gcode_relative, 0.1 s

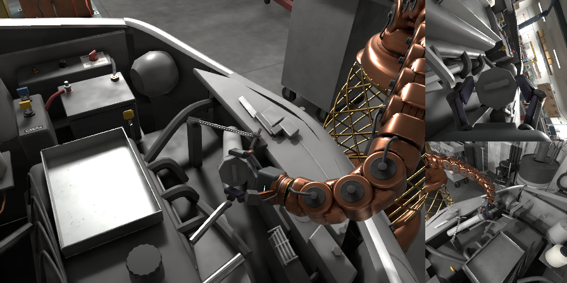R 742 151 223, 44 -87 -21, -28 -35 89, 86. Camera 1042 671 873, -32 -66 -68, -90 44 0

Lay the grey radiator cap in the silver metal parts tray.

G91 G1 X0.1 Y-0.5 Z0.1
